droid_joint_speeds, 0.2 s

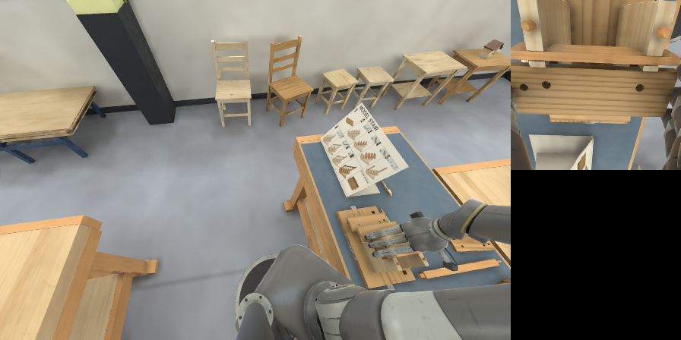R joints 40 18 20 131 -19 39 -160, 423 -136 169, 0 3 -100, -73 69 2, 152, tips 0 -101 171, 30 94 176, 0 94 176, -30 94 176. Torso joints 872. Base. Camera -6 200 867, 42 33 -84, 62 -78 0

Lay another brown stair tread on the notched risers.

[0.02, 0.02, -0.02, 0.03, 0.00, -0.05, -0.01, 0.00, 0.000, 0.000, 0.000, 0.000, 0.000, 0.000, 0.000, 0.000, 0.000, 0.000, 0.000, 0.000, 0.000, 0.000, 0.000, 0.00]
